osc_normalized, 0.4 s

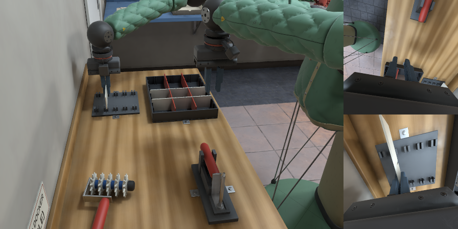R 930 118 921, 0 1 -100, -98 -21 0, 2. L 562 320 1043, 0 0 -100, 98 19 0, 20. Camera 644 1130 1436, 4 -86 -52, -100 -5 1

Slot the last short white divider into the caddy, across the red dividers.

[-0.406, -0.201, 0.145, -0.014, -0.005, 0.591, 1.00, -0.005, -0.001, 0.003, 0.000, 0.000, 0.000, 0.64]
